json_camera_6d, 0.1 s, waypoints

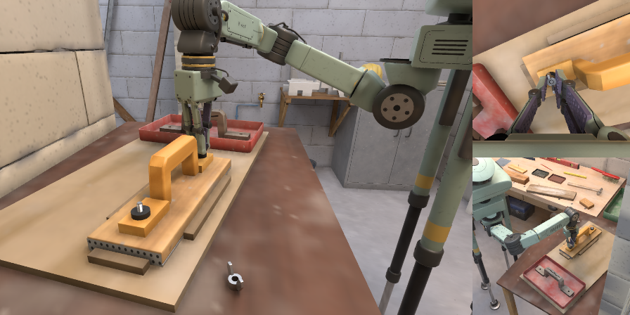R -75 -32 587, -2 92 38, -58 30 -76, 14. Base. Camera 1169, 2 -92 -38
{"arm": {"position": [-0.075, -0.032, 0.587], "rotation": [0.814, 0.240, -0.529, -0.581, 0.300, -0.757], "gripper": 0.014}, "base": [0.000, 0.000, 0.000]}

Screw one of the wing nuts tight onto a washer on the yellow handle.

{"arm": {"position": [-0.075, -0.032, 0.586], "rotation": [0.430, 0.354, -0.830, -0.903, 0.147, -0.405], "gripper": 0.000}, "base": [0.000, 0.000, 0.000]}
